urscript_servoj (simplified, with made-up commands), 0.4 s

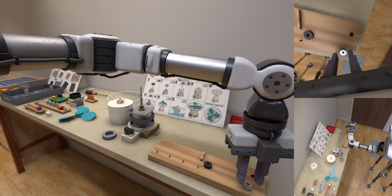R joints -5 87 97 89 93 83 -110, 670 -356 853, 0 0 -100, 42 -91 0, 26. Torso joints 663. Base. Camera 314 -320 1140, 79 52 -32, 54 -84 -3
servoj([-0.0865, 1.5213, 1.6902, 1.5571, 1.6216, 1.4534, -1.9145])
rq_move(194)
set_torso([0.663])
set_base([0.000, 0.000, 0.0000])

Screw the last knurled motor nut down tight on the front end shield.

servoj([-0.0837, 1.5069, 1.7046, 1.5481, 1.6350, 1.4376, -1.9107])
